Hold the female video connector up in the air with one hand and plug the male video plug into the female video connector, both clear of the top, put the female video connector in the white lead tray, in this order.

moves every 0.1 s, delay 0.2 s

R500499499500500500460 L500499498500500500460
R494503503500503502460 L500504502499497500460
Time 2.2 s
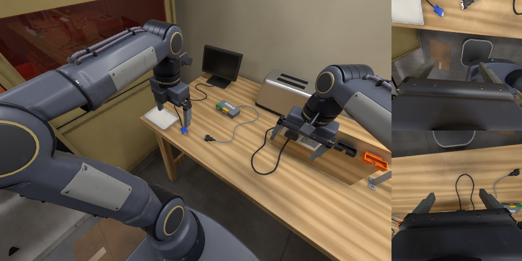C549 R576603323500600500422500563110e580538245 L483591346500600500578500437110e442536279

R486510510499508505460 L500512508496493501460
R479516517498512507460 L501520514494489501500
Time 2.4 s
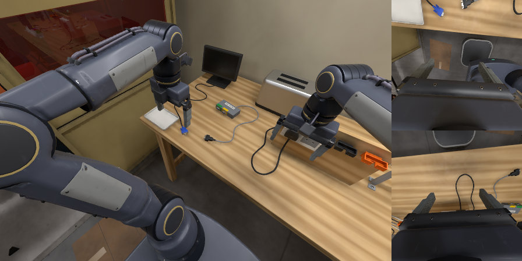C549 R576603324500600500423500563110e580538246 L483591346500600500578500437110e442536279

R476519522497515509460 L501524517493487501460
R474519522498516510471 L501525518493487501465
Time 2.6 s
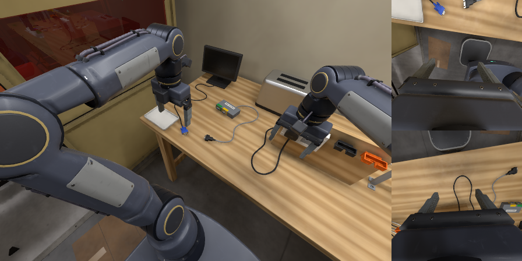C549 R572606327495600499427497569083e580539248 L483595348499600496581498442097e444535281

R474520522498516510500 L501525518492486501500
R474519522498515509500 L501525517493486501500
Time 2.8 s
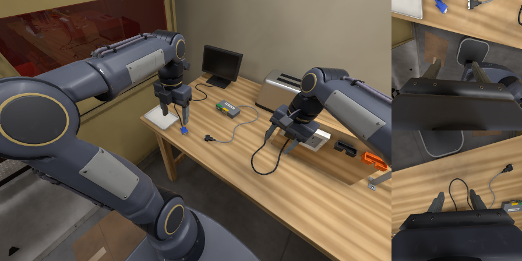C549 R567610331489599497436495576054e579541254 L483600352499600491587496450069e447534286

R474519522498516509500 L501525517493486501500
R473519522498516510500 L502525518493486501500
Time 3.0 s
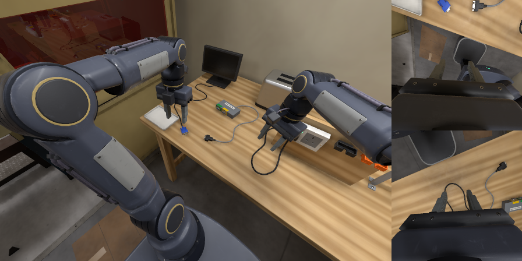C549 R561614336482598497445492583047e578544259 L483605356500599485591494460055e451533293

R473520523498516510500 L502525518493486502500
R474519524498516510500 L502525518493486502500
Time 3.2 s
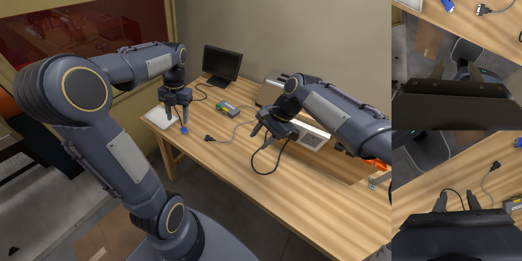C549 R555619342473596498458490590047e577548266 L484612361501598478596492472055e456534303

R475518522498515510500 L502525517493486501500
R474519522498515510500 L502526518492486501500
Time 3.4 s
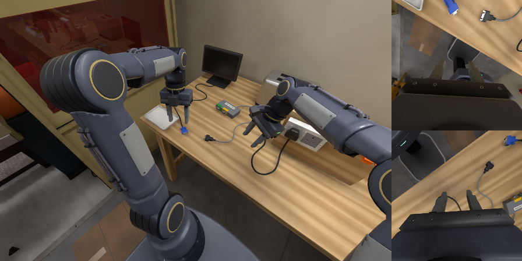C549 R550623346468595499467490594047e576550268 L484616364502597474598493479055e457535307

R474520524498516510500 L502527518492486501500
R474520524498516510500 L502526518493487501500
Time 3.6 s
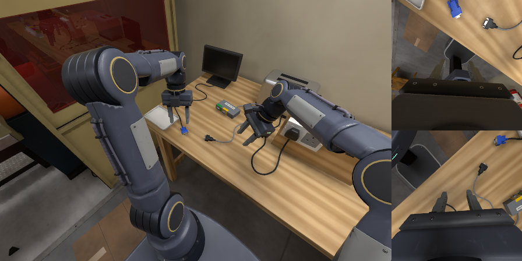C549 R545626351462592502478489597047e576554273 L484622368504595469599492490055e460537313

R474521523498516510500 L502527517493486501500
R474523523498516510500 L502529518493486501500
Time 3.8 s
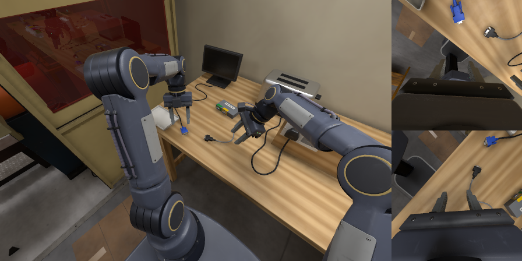C549 R540631356456590505490490599047e575558277 L485627372506593464600493500055e463540321

R475525524498516509500 L502531518493486501500
R475527524498516510500 L503533519493486501500
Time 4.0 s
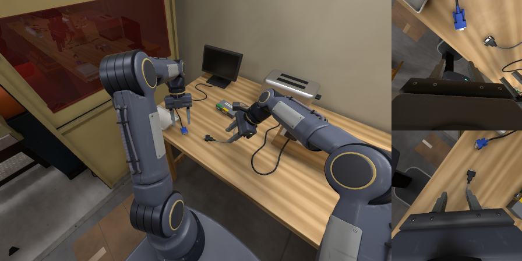C549 R534636361450587508502492600047e574562280 L485633376510591460599494511055e466544328

R475528524498516510500 L503534518493487501500
R479526521499514508500 L502530515494489501500
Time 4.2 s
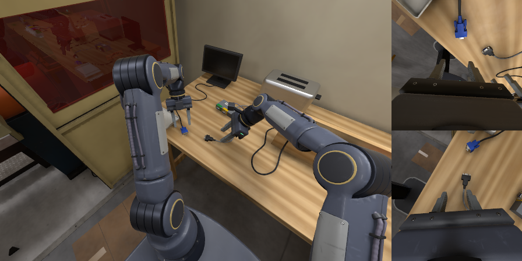C549 R529641366446583512514494599047e572566284 L486640380513589456598496521055e468549335

R482521516499511506500 L502523511496491501500
R488513510499507505500 L502514506498494501500
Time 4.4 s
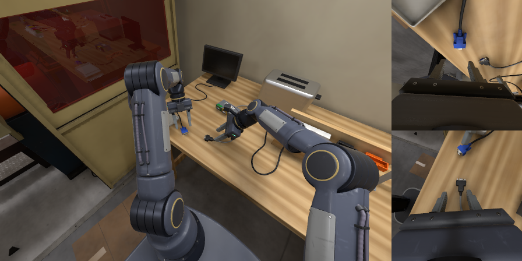C549 R524647371442580517525498597047e571571288 L486647384516586452596498530055e469556342

R495506504500504503500 L501506502499497500500
hold
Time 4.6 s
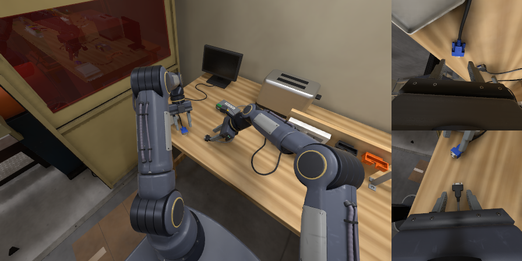C549 R520651374440578520532500595047e569575290 L487652386519585451594500535055e470561346

R500499499
hold
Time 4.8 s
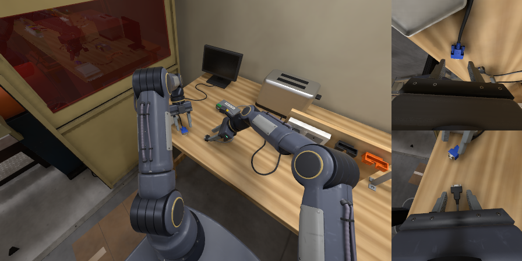C549 R520653375440577522534500594047e569577291 L487653387520585451593500537055e471563347

hold
hold
hold
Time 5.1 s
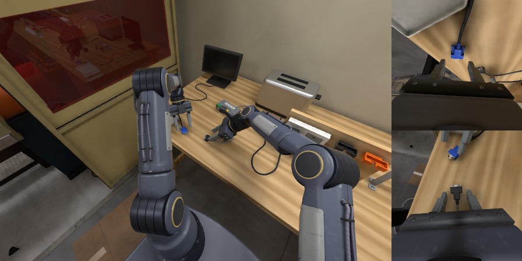C549 R520653376440577522534500594047e569577291 L487653387520585451593500537055e470563348

hold
R500498497 L500498498
L500498497
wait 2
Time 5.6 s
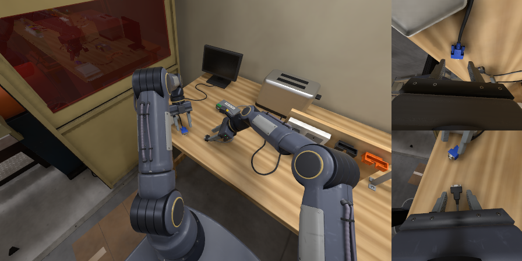C549 R520652375440577522534500594047e569577291 L487653387520585451593500537055e470563347

R500500499 L500500499
R500507498 L500507499
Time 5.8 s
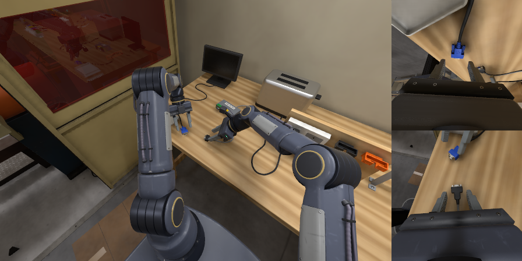C549 R520652375440577522534500594047e569577291 L487652386520585451593500537055e470563347

R501515498 L500515499
R501518498 L500517499
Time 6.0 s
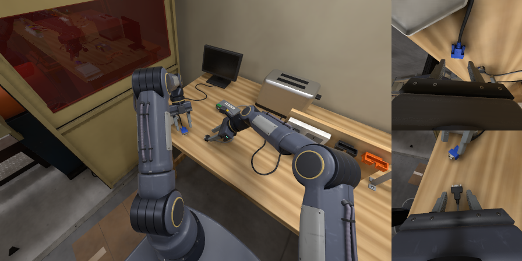C549 R520652375440577522534500594047e569577291 L487653386520585451593500537055e470563347

R500513499 L500513499
R500507498 L500507499
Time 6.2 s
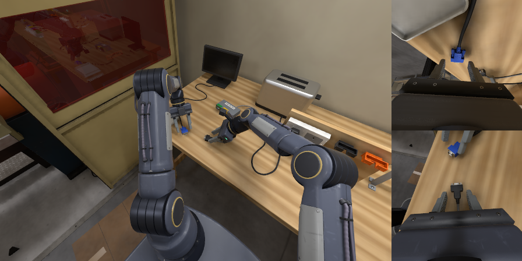C549 R520656375440577522534500594047e570578292 L487657386520585451593500537055e471564348

hold
hold
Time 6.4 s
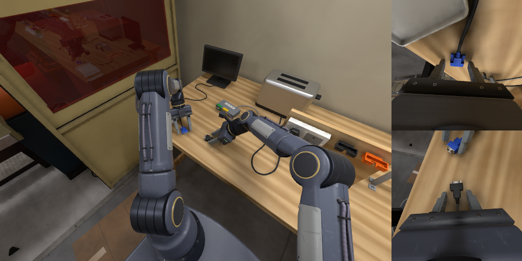C549 R520659375440577522534500594047e570580292 L486659386520585451593500537055e471566349

hold
R500499499500500500460 L500499499500500501460
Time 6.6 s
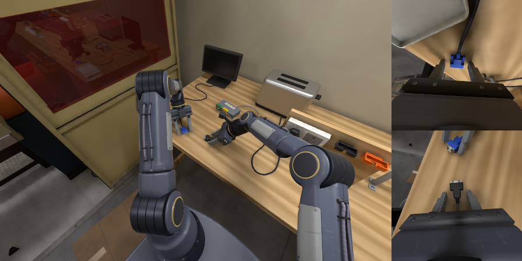C549 R520659375440577522534500594047e570580292 L487660386520585451593500537055e471566350

R500499499500500500460 L500499499500500501460
R500499499500500500460 L500499499500500500460
hold
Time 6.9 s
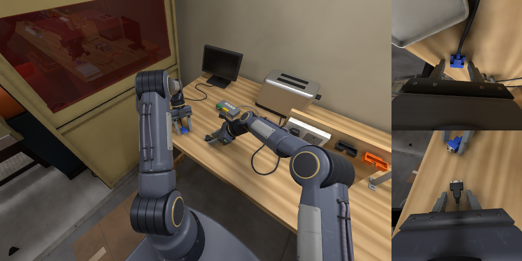C549 R520659375440577522534500594047e570580292 L486660386519585451593500537055e471566350

hold
R500499498500500500468 L500499498500500500460
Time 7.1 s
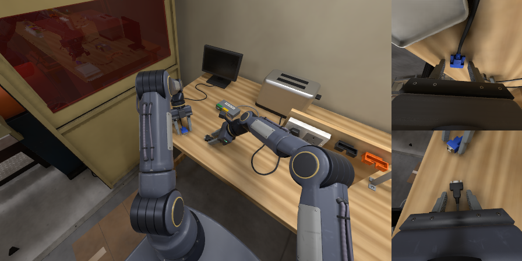C549 R520659375440577522534500594046e570580292 L486660387519585451593500537055e471566350

hold
hold
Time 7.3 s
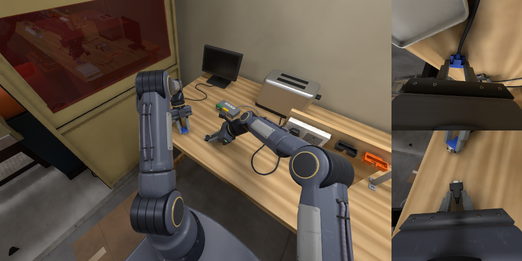C549 R520659375440577522534500594018e570580292 L486660387519585451593500537033e471566350

R499493499 L501493498
R498482499500502500500 L503482498500498500500
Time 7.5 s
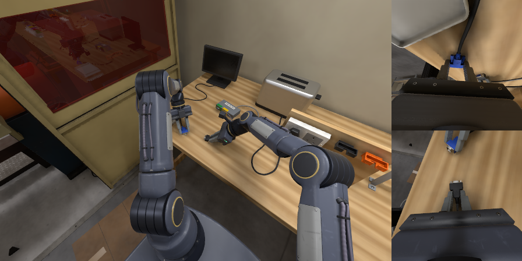C549 R520659375440577522534500594017e570580292 L486660386519585451593500537033e471566350

R494471499501506500500 L506472498501494500500
R489466498501510500500 L509466497501490500500
